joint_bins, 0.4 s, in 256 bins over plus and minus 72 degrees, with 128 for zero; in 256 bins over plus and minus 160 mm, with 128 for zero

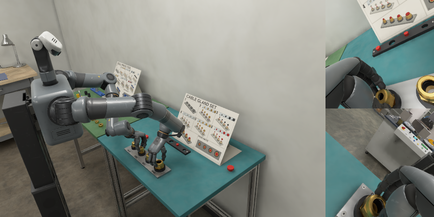R joints 84 36 -123 66 -52 80 13, 463 -168 61, 0 0 -100, -96 -29 0, 41, tips 16 15 124, 26 73 125, 6 73 125, -13 40 66. L joints 71 29 -109 114 37 -93 149, 428 11 60, 0 1 -100, -83 -56 0, 26, tips 17 -24 124, 25 -67 125, 6 -65 125, -13 -40 66. Torso joints 804. Base. Camera 68 -1247 959, 34 82 -45, 90 -42 -9

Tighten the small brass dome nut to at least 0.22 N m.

118 145 135 133 152 111 169 63 129 140 126 128 123 127 128 125 126 128 128 125 142 145 105 138 89 175 91 24 128 118 125 128 133 127 128 130 127 128 128 125 127 128 128 128
